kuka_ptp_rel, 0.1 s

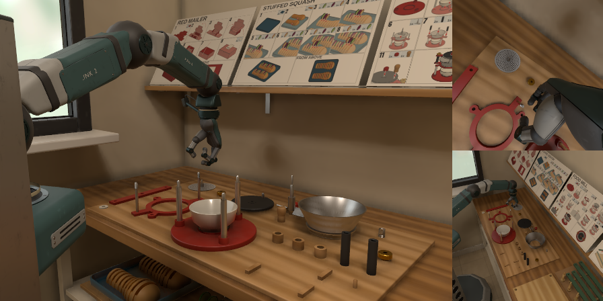R joints 24 59 50 71 29, 653 -227 137, -37 48 -80, 48 -63 -61, 16, tips 17 25 106, 17 68 107, 7 44 74. Torso joints 650. Base. Camera -472 -365 382, 98 4 -18, 4 -100 0

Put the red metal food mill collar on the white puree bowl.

PTP_REL {A1 -0.02, A2 0.14, A3 -0.03, A4 -0.11, A5 0.02}
GRIP(15.8)
